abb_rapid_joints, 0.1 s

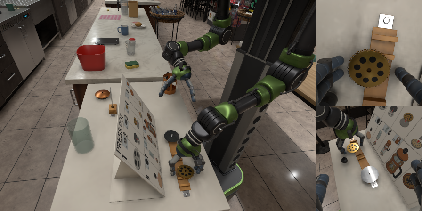R joints -5 -22 111 64 -89 24, 386 -15 189, 54 62 -57, 76 -66 0, 126, tips 0 -75 146, 12 74 147, -12 74 147. L joints -1 -6 85 6 -38 157, 484 231 20, 5 16 -99, 95 -30 0, 82, tips 0 50 146, 12 -48 147, -12 -49 147. Torso joints 831. Base. Camera 791 506 642, -40 -68 -62, -88 48 5
T_ROB_R: MoveAbsJ [-5.1,-21.6,110.7,63.9,-89.3,23.5], vmax, fine, tool0;
T_ROB_R: g_MoveTo 126.1;
T_ROB_R: Set_thumb [0.0,-74.9,145.6];
T_ROB_R: Set_index [11.5,73.6,146.7];
T_ROB_R: Set_middle [-11.5,73.6,146.7];
T_ROB_L: MoveAbsJ [-0.9,-6.4,84.8,5.6,-37.5,156.7], vmax, fine, tool0;
T_ROB_L: g_MoveTo 81.6;
T_ROB_L: Set_thumb [0.0,50.2,145.8];
T_ROB_L: Set_index [11.5,-48.2,147.0];
T_ROB_L: Set_middle [-11.5,-48.8,147.0];
Set_torso [831.2];
Set_base [0.0,0.0,0.0];

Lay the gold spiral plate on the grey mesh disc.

T_ROB_L: g_MoveTo 74.6;
T_ROB_L: Set_thumb [0.0,46.2,145.8];
T_ROB_L: Set_index [11.5,-44.2,147.0];
T_ROB_L: Set_middle [-11.5,-44.8,147.0];
Set_base [0.1,0.0,0.0];
